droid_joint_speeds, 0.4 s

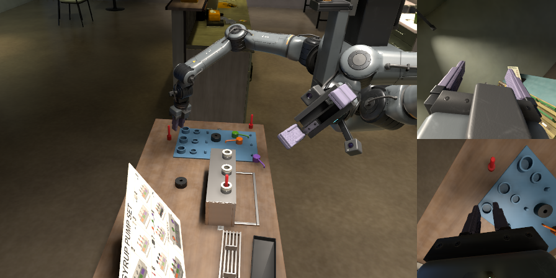R joints 94 43 -122 75 -62 -2 -4, 575 -414 917, 12 -18 -98, -79 -61 2, 29. L joints 20 129 -5 130 -65 -63 115, 433 584 1490, 64 74 22, 55 -25 -80, 94. Torso joints 478. Base. Camera 671 1030 1748, -14 -84 -53, -99 15 3

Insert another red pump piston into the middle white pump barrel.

[-0.16, -0.01, -0.04, -0.60, 0.18, 0.15, -0.29, 0.69, 0.00, 0.00, 0.00, 0.00, 0.00, 0.00, 0.00, 0.00, 0.000, 0.000, 0.000, 0.000]
